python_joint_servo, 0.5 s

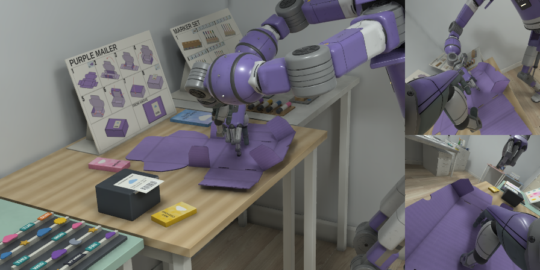R joints 104 25 -113 83 119 -35 -49, 455 9 796, -13 0 -99, 5 100 -1, 46, tips 16 5 123, 15 89 124, 6 43 74, -10 40 66. L joints 101 68 -88 95 130 -63 -80, 447 231 931, 0 -17 -99, 2 99 -17, 20, tips 17 -22 106, 17 -72 107, 6 -44 74, -10 -40 66. Torso joints 435. Base. Camera 42 1823 1548, 26 -90 -36, -96 -26 -5
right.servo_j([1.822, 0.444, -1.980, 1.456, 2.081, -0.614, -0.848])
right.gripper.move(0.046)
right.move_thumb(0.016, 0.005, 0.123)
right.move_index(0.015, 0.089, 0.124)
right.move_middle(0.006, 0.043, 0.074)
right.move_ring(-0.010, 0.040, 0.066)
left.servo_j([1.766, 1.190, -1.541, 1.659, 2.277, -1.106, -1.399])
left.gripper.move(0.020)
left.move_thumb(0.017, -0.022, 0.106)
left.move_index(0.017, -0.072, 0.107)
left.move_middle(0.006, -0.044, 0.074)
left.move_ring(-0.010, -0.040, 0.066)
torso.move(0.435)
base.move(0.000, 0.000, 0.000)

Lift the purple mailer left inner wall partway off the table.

right.servo_j([1.779, 0.439, -1.968, 1.427, 2.093, -0.613, -0.891])
right.gripper.move(0.031)
right.move_thumb(0.014, 0.015, 0.124)
right.move_index(0.015, 0.092, 0.124)
left.servo_j([1.676, 1.162, -1.606, 1.505, 2.265, -1.080, -1.569])
left.move_thumb(0.017, -0.023, 0.106)
left.move_index(0.016, -0.072, 0.107)
left.move_middle(0.006, -0.043, 0.074)
base.move(0.000, 0.000, -0.001)
